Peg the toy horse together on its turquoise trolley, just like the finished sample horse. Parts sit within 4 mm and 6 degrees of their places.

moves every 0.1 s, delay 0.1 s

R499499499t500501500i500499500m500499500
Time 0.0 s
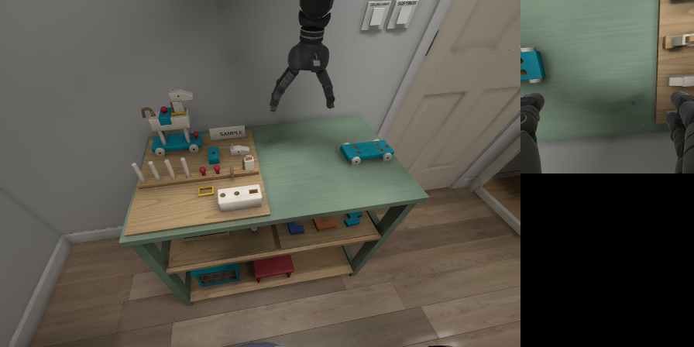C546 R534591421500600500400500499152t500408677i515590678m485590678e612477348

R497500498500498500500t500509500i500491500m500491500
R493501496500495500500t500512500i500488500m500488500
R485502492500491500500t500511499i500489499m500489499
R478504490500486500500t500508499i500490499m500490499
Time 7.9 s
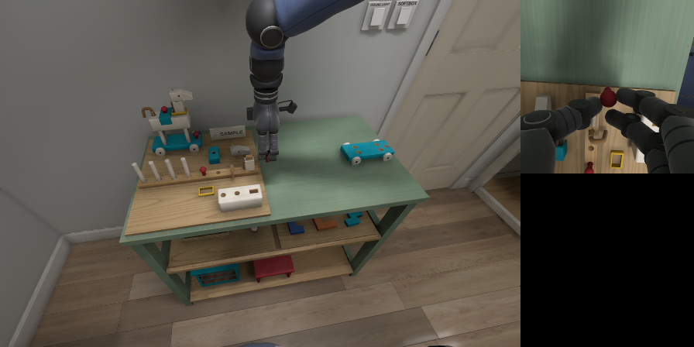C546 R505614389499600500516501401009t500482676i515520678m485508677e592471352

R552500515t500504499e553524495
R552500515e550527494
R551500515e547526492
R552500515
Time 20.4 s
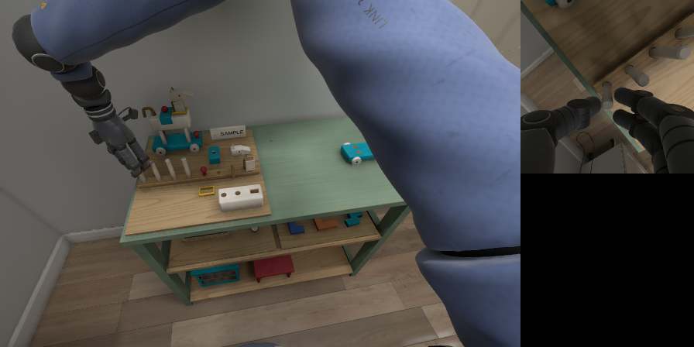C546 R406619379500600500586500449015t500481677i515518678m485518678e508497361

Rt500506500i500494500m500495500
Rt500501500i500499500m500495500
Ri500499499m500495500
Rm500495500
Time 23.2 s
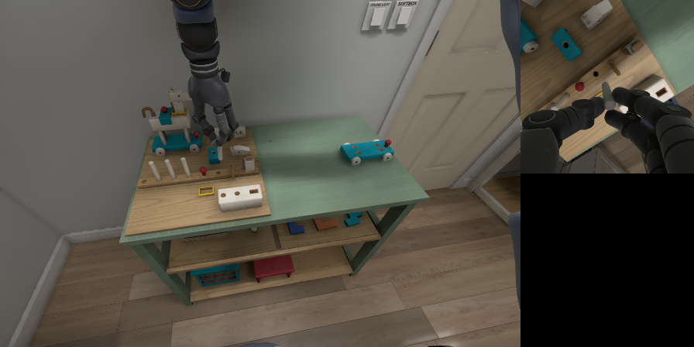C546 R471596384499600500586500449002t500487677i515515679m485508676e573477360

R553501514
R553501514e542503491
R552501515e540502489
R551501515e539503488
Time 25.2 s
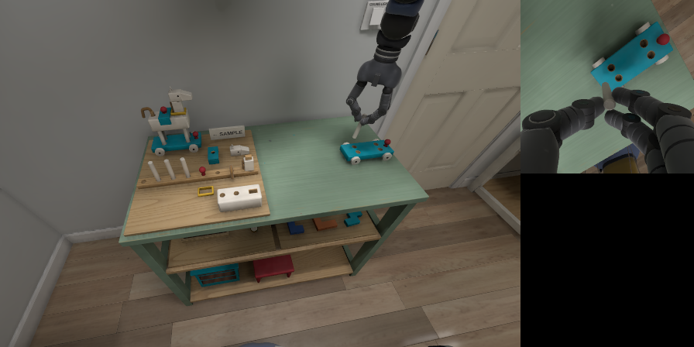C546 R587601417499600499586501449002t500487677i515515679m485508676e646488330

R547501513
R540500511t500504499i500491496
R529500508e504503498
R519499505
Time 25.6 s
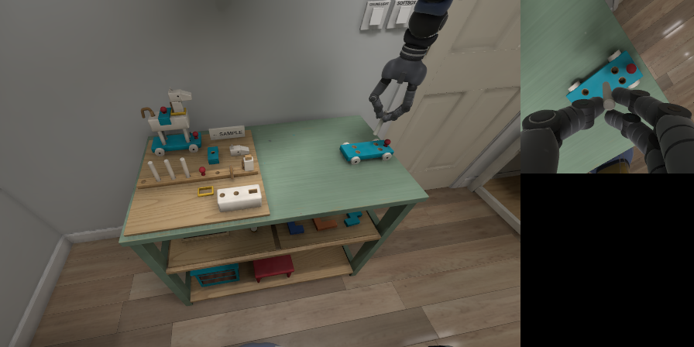C546 R606602422499600499586500449002t500486677i515514679m485508676e652491326

R509498502
R503498500
hold
hold
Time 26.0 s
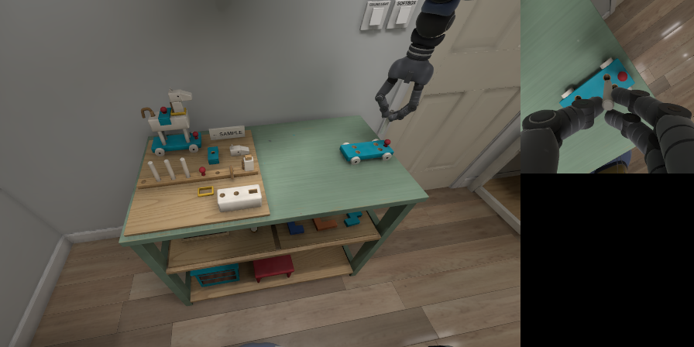C546 R611602424500600500586500449003t500486677i515514678m485508676e653491326

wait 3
R498498499
R497498499
hold
R499498499
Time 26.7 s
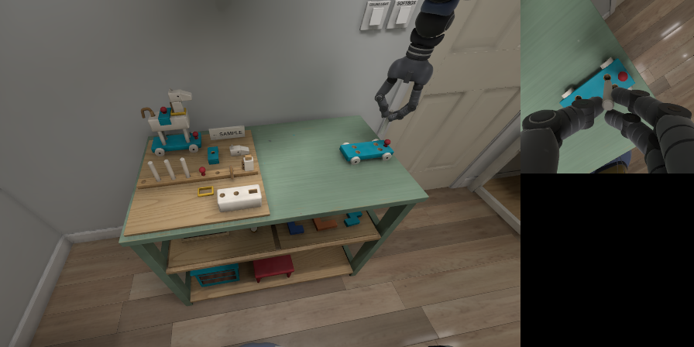C546 R610602424500600500586500449003t500486677i515514678m485508676e653491326

Rt500505498i500493497
hold
R499502499
R499507499
R500516499
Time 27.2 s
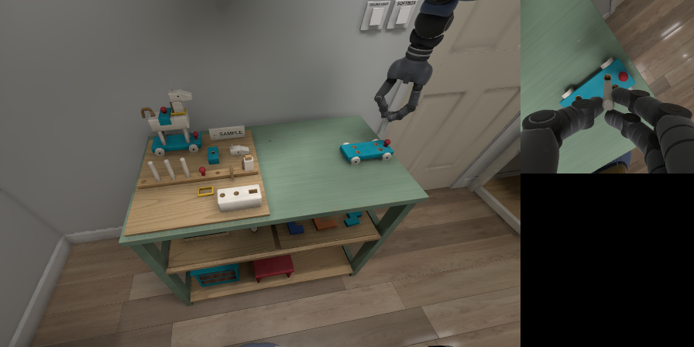C546 R610603424500600500586500449002t500486677i515514678m485508676e653491326

R500522500499500501500
R500522500
R499518499
R499512498
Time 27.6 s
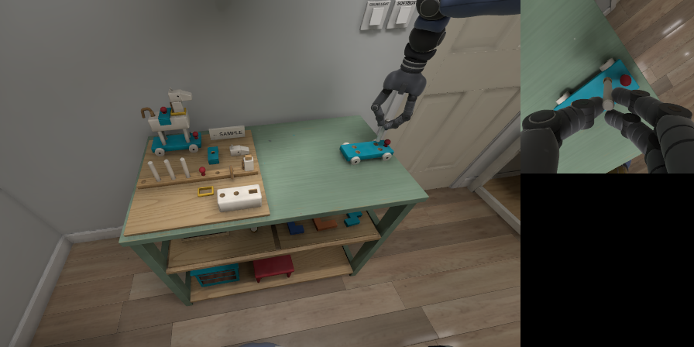C546 R610613424499600499586500449002t500486677i515514678m485508676e653496328

R499508499
R499507499
R499508499e502512505
R499508499e504515504
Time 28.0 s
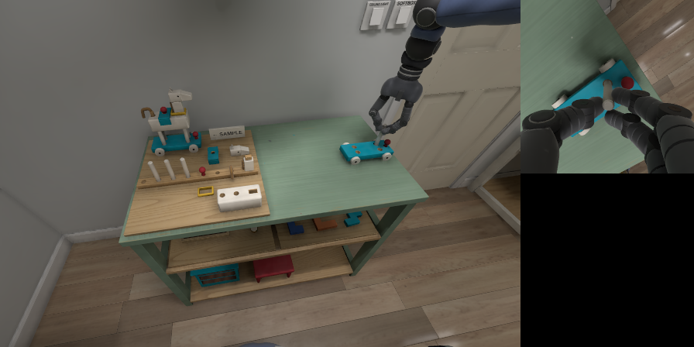C546 R610617424499600499586500449002t500486677i515514678m485508676e654498329

R499508499e505516504
R499504499
hold
hold
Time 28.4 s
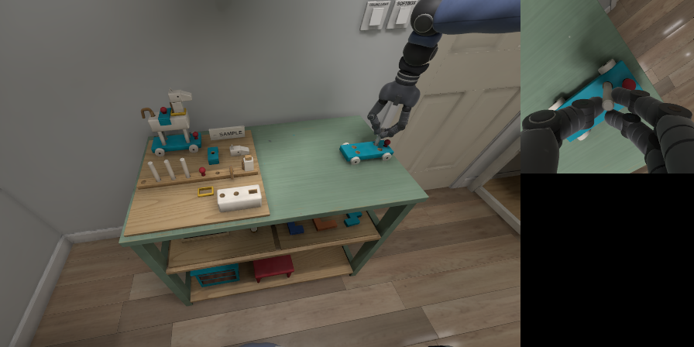C546 R610620424499600499586500449002t500486677i515514678m485508676e656503330

Rt500504498i500495498
Rt500501500i500498500
Rt500499500i500501500m500501500
Rt500498500i500502500m500503500
Rt500497500i500503500m500504500
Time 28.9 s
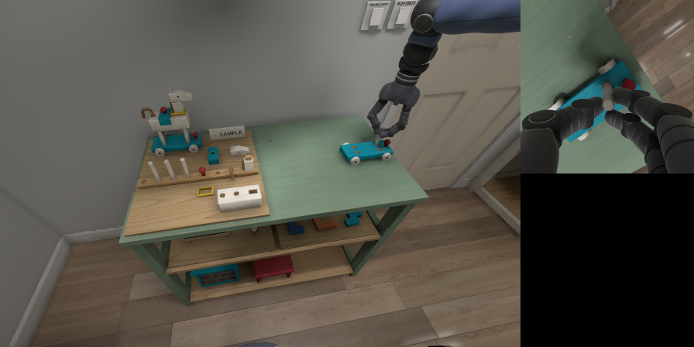C546 R610620424499600499586500449003t500486677i515515678m485508676e656503330

Rt500496500i500504500m500505500
Rt500496500m500506501
Ri500501499m500506501
Rt500499499
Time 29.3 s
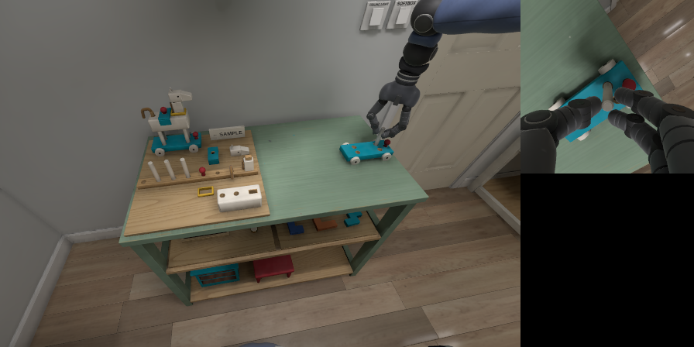C546 R610620424499600499586500449011t500482677i515518678m485512676e656503330

Ri500499500m500503501
hold
R499494499
R499487499
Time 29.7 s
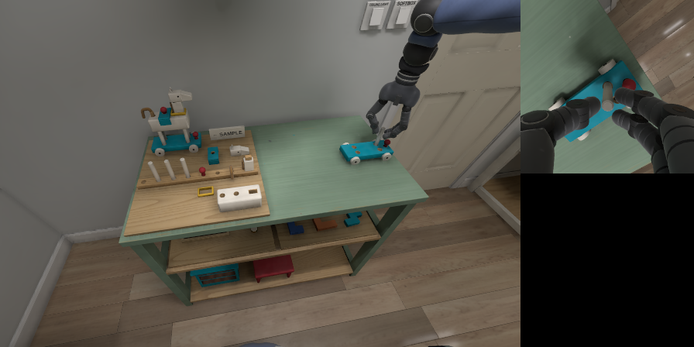C546 R610620424499600499586500449015t500480676i515518678m485517678e656503330

R497476498
R491470497t500497500i500503500m500504500
R474476493
R457488490i500503500
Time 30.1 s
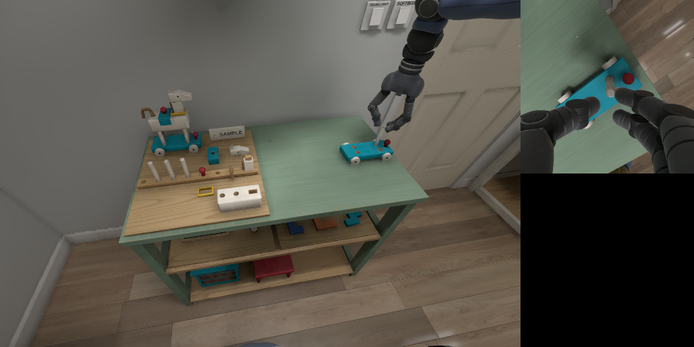C546 R608611423499600499586501449018t500479676i515519678m485519678e655500328

R447495488e484494513
R445498487e482494515
R445498487e481496516
R445498487e481498517
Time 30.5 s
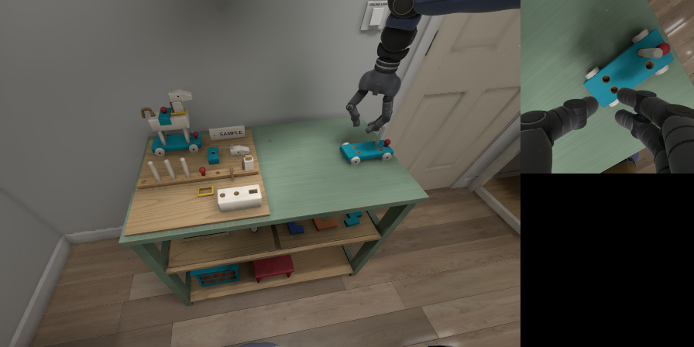C546 R586609418500600499586500449022t500477676i515521678m485521678e649496333

R446499486e480499517
R446499486e478499518
R445499487e476499519
R445498487e475498519
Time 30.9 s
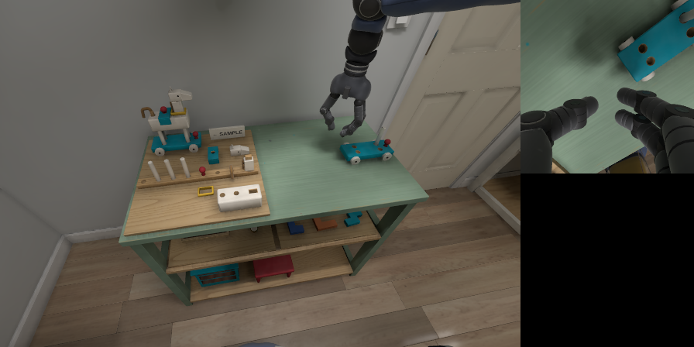C546 R563609413500600499586500449022t500477676i515521678m485521678e640494340

R445498487e473498519
R445499487e471498519
R445499487
R446499487
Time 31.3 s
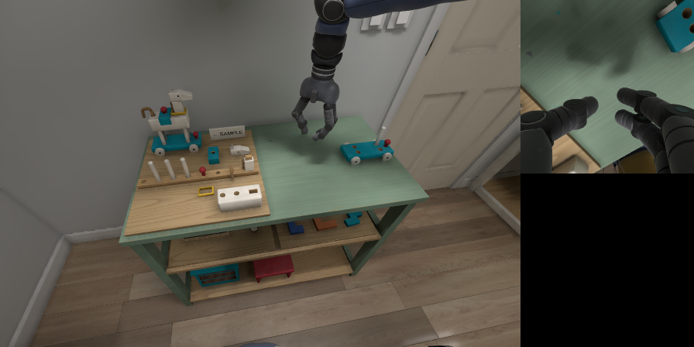C546 R540609408500600499586500449022t500477676i515521678m485521678e627492348

R446498487
R446498486
R446499486e463499517
R445499487e460498516
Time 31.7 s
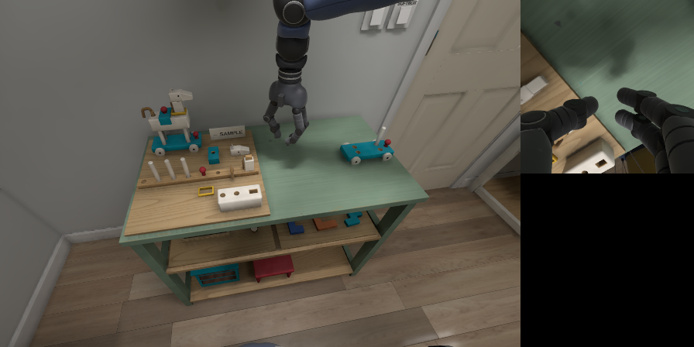C546 R518609403500600499586500449022t500477676i515521678m485521678e613491356

R445498488501500500500
R446499487
R446499487
R446499487e457502512
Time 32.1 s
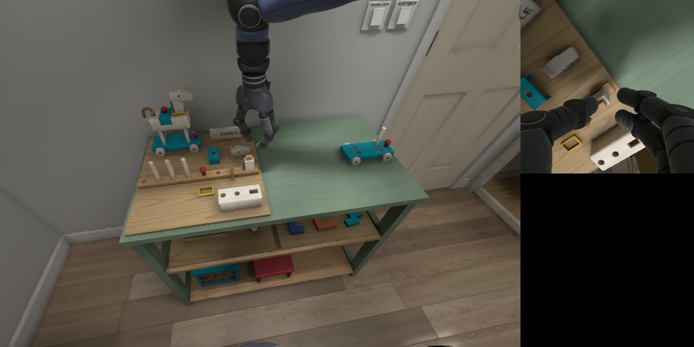C546 R498609398500600500586500449022t500477676i515521678m485521678e594490363

R445498487e456501510
R445499486e455502508
R446499486
R447499487
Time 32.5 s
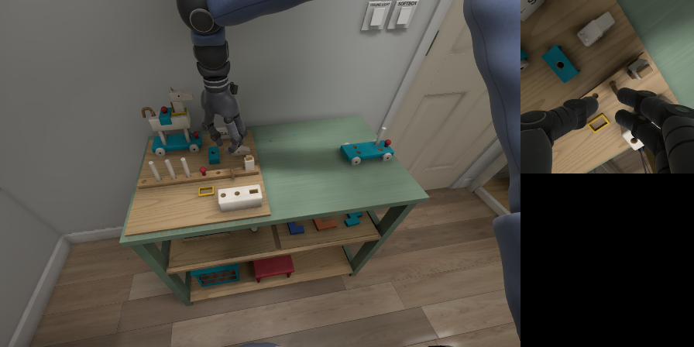C546 R472609393500600500586500449022t500477676i515521678m485521678e575490367

R446499487
R446499487
R445499487
R445499487e451503497
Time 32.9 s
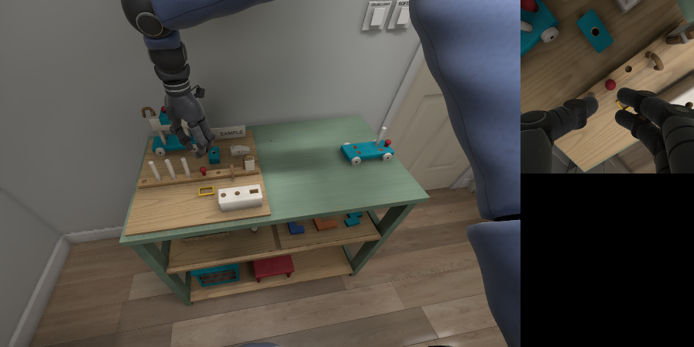C546 R449609387500600499586499449022t500477676i515521678m485521678e554491368

R446499487
R448499487
R455499488
R463499491
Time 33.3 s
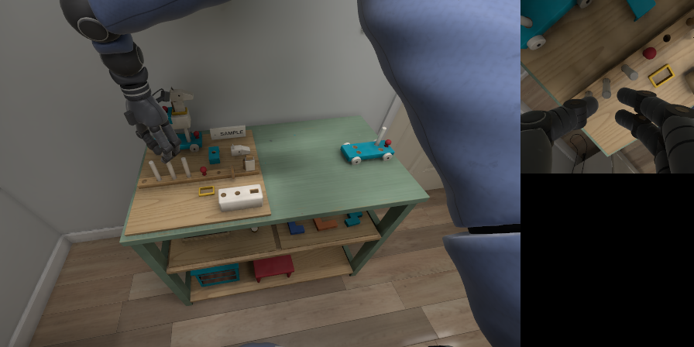C546 R430609383500600499586499449022t500477676i515521678m485521678e533493366

R474499494
R484499495
hold
R499499498
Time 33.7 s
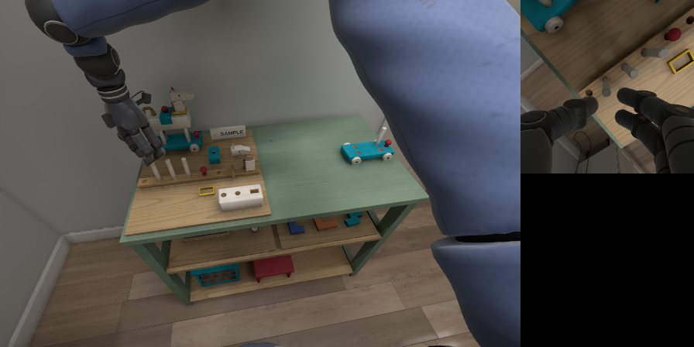C546 R417609380500600499586500449022t500477676i515521678m485521678e522494364

R500499499
hold
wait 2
R501499499
R502500499
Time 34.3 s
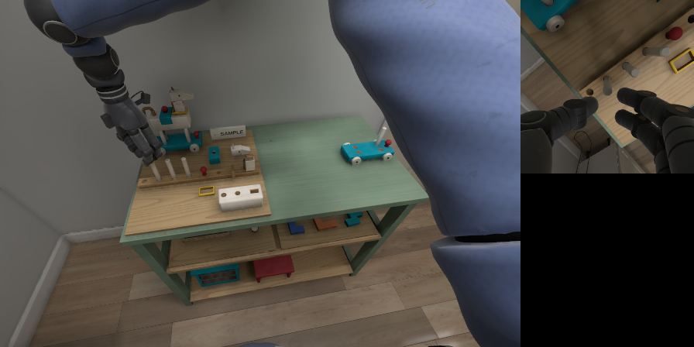C546 R417609380500600500586500449022t500477676i515521678m485521678e522494364

hold
hold
hold
R499501500
R499505500
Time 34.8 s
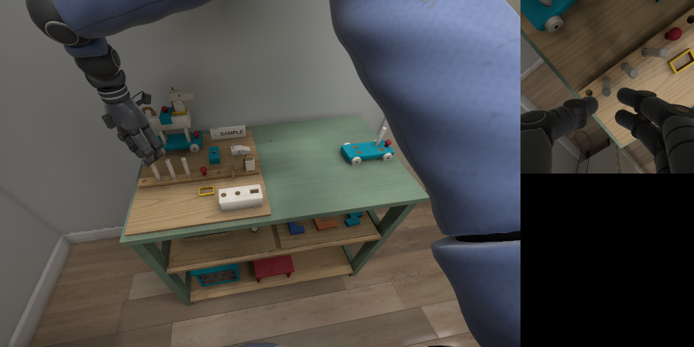C546 R418609380500600500586500449022t500477676i515521678m485521678e522494364

R499511499
R499515499501500499500
R499517499
R499515499
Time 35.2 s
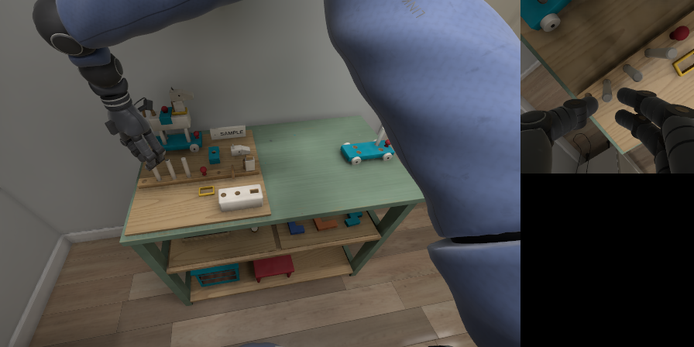C546 R417615380501600500586500449022t500477676i515521678m485521678e521497365

R501511499
R501507499
hold
R500500499
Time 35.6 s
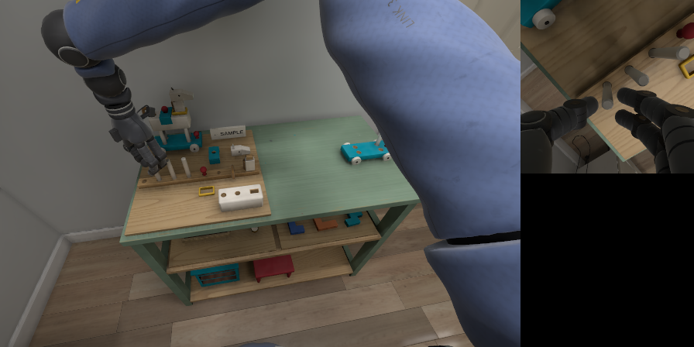C546 R417619380501600500586500449022t500477676i515521678m485521678e520500366

Rt500504500i500495500m500496500
Rm500495500
Rt500505500i500494500
Rt500505500i500494500m500495500
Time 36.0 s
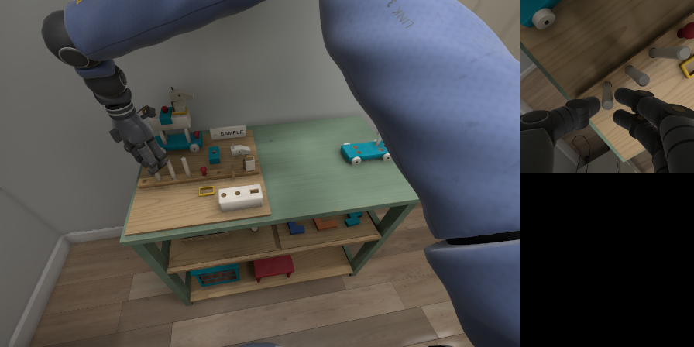C546 R417619380501600500586500449015t500481676i515518678m485518678e520500366

Rt500504500i500494500m500495500
Rt500504500i500494500m500495500
Rt500499500i500499499m500495500
Rm500495500
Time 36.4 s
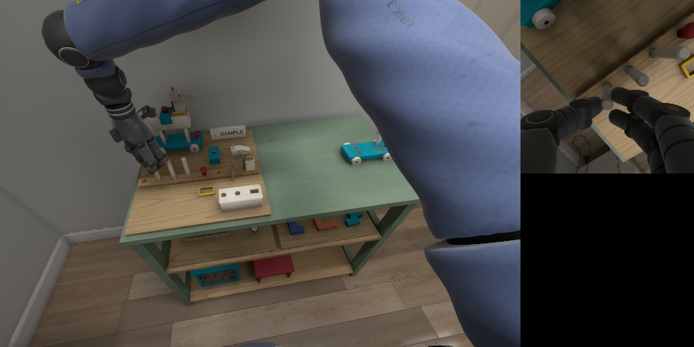C546 R417619380501600500586500449007t500484677i515513679m485512678e520500366

Rm500495500
Rt500504499i500496499m500500499
Rt500507498i500494499m500499499
hold
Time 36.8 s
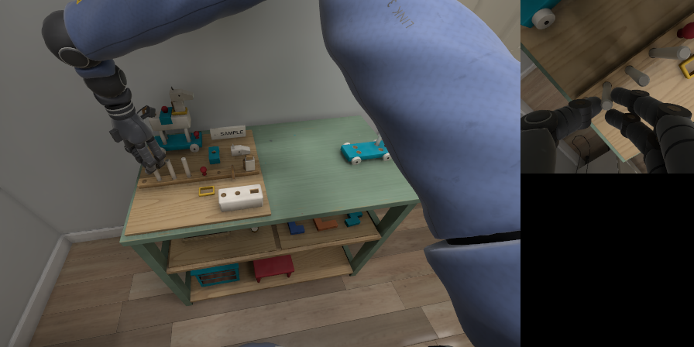C546 R417619380501600500586500449005t500484677i515513678m485508678e520500366

Ri500494498
R500494499
R500488499
R500476499
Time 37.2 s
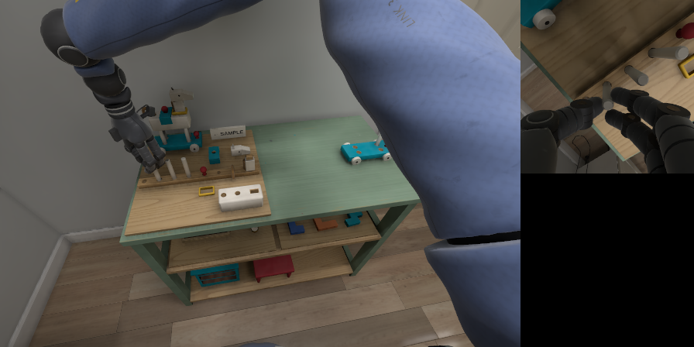C546 R417618380501600500586500449003t500485676i515513679m485508677e520500366

R501466499
R504455499e507473490
R510452496e512468488
R525459493e524461486
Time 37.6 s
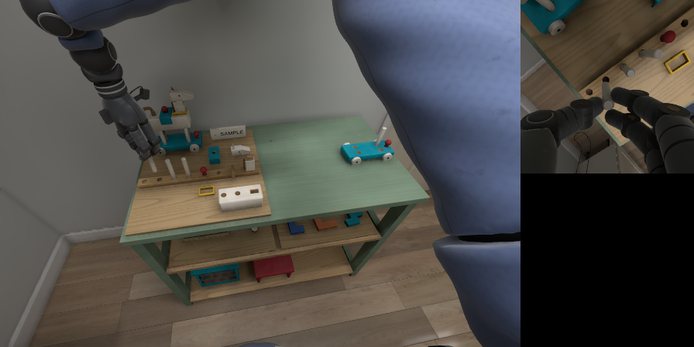C546 R419603380500600501586500449003t500485676i515513679m485508677e522492363

R540473490e538467491
R551486491e549481499
R555497494e552493505
R556502499e553498506
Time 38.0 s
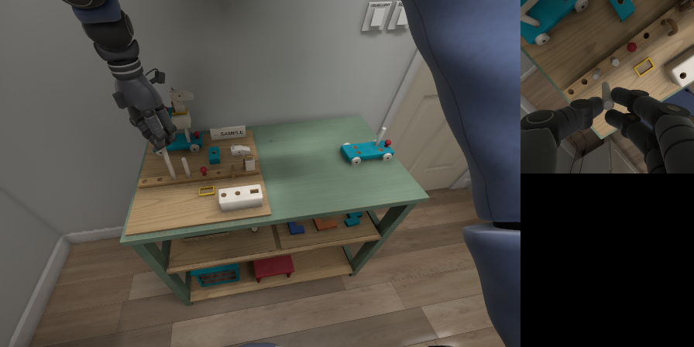C546 R433593377500600501586500449003t500485676i515513679m485508677e537478360

R555502503e552500504
R554502506e551501502
R553502508e549501500
R553502510e548501498
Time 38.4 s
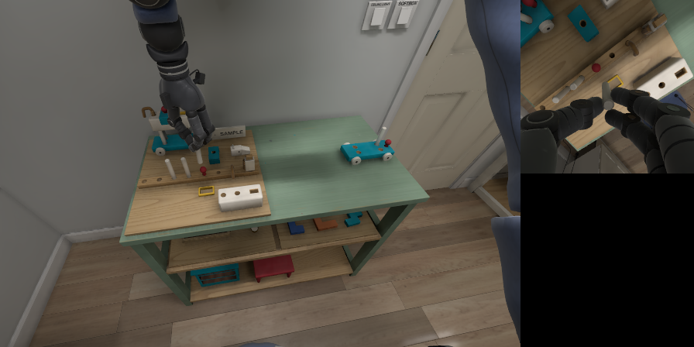C546 R459595379500600501586501449003t500485676i515513679m485508677e560477361

R553502511e548502496
R553501512e547503495
R553501512500499499500e546503493
R552501513e545503491
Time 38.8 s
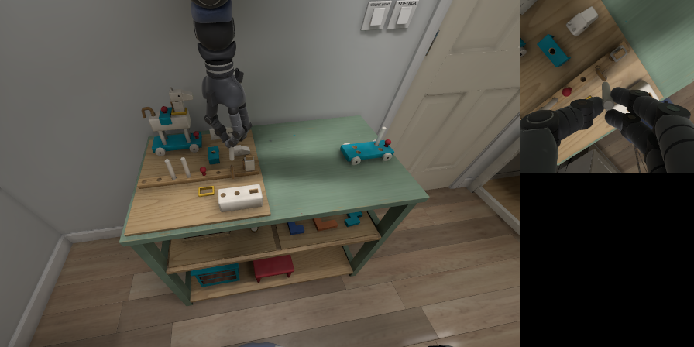C546 R480596383500600500586500449003t500485676i515513679m485508677e581478359

R552502513e544504490
R553502513e543505489
R553502512e543505487
R553501512e542506486
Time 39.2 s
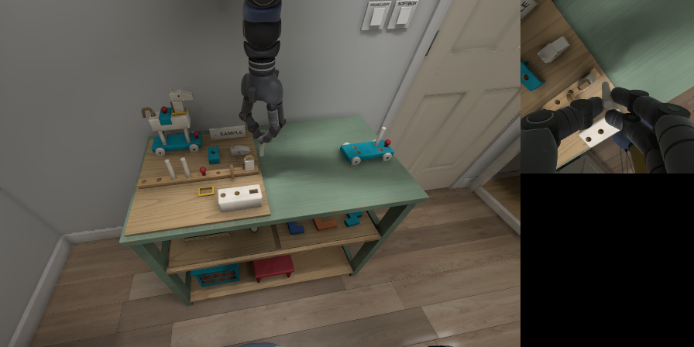C546 R505597390500600500586500449003t500485676i515513679m485508677e601479354

R553501513e540506485
R552501513e539506484
R552501513e537507483
R552501512e536508483
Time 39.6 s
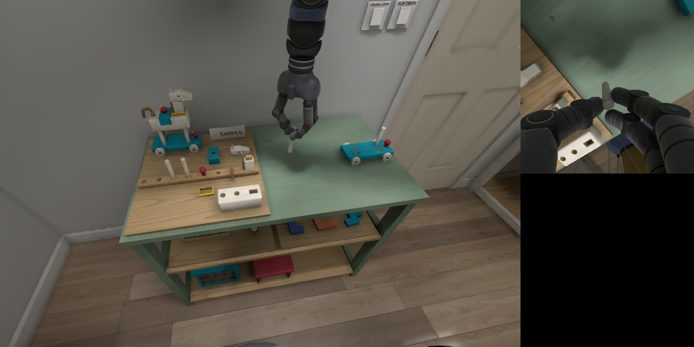C546 R525598395500600500586500449003t500485676i515513679m485508677e619481347

R553501512e535508482
R553501513e532508482
R552501513e531509482
R552501512e529509483
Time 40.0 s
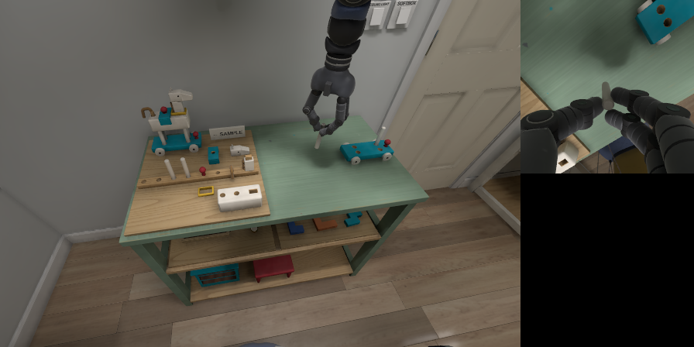C546 R548599400500600500586500449003t500485676i515513679m485508677e634484339

R552501512e527509483
R552501512e525510483
R553501513e523510484
R553500513e522510485
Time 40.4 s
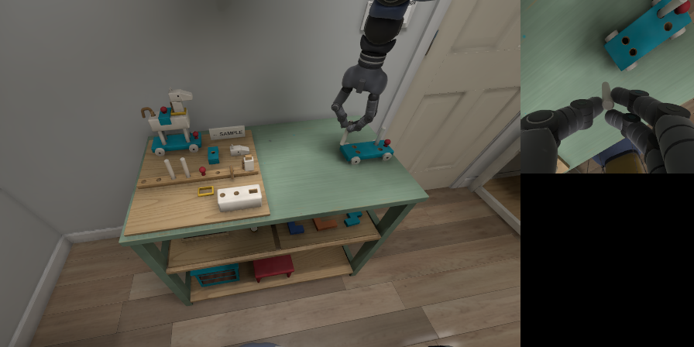C546 R574600407500600500586500449003t500485676i515513679m485508677e645487331

R552500513e520509486
R552501512e517509487
R551501512e515509488
R544501510e512508491
